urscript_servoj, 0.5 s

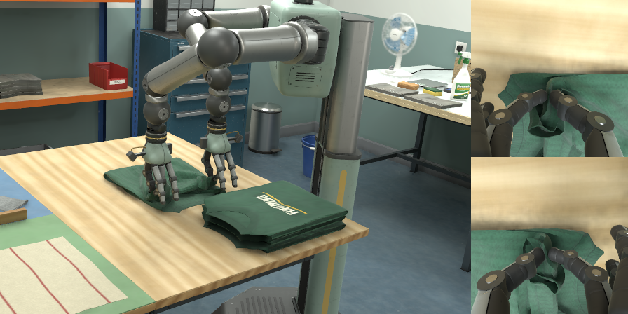R joints 90 -19 -115 96 -65 -2 81, 305 146 53, 0 -1 -100, -57 82 -1, 1, tips 0 -14 144, 23 78 145, 0 5 145, -23 78 145. L joints 95 46 -123 105 -61 -4 -88, 483 274 54, 0 0 -100, 58 -81 0, 0, tips 0 8 145, 23 -80 145, 0 -10 147, -23 -78 145. Torso joints 782. Base. Camera 420 1962 733, -9 -94 -32, -99 7 8
servoj([1.5787, -0.3395, -2.0111, 1.6836, -1.1376, -0.0405, 1.4060]) # right
rq_move(252) # right
set_thumb([0.000, -0.014, 0.144]) # right
set_index([0.023, 0.078, 0.145]) # right
set_middle([0.000, 0.005, 0.145]) # right
set_ring([-0.023, 0.078, 0.145]) # right
servoj([1.6619, 0.8020, -2.1423, 1.8308, -1.0665, -0.0656, -1.5290]) # left
rq_move(255) # left
set_thumb([0.000, 0.008, 0.145]) # left
set_index([0.023, -0.080, 0.145]) # left
set_middle([0.000, -0.010, 0.147]) # left
set_ring([-0.023, -0.078, 0.145]) # left
set_torso([0.782])
set_base([0.000, 0.000, 0.0000])

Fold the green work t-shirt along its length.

servoj([1.5275, -0.3352, -1.9975, 1.6588, -1.1700, -0.0777, 1.3817]) # right
rq_move(255) # right
set_thumb([0.000, 0.003, 0.136]) # right
set_index([0.023, 0.079, 0.145]) # right
set_middle([0.000, -0.019, 0.131]) # right
servoj([1.6378, 0.8071, -2.1349, 1.8219, -1.0590, -0.0826, -1.5418]) # left
set_thumb([0.000, -0.011, 0.134]) # left
set_middle([0.000, 0.020, 0.130]) # left
set_base([0.000, 0.000, 0.0003])
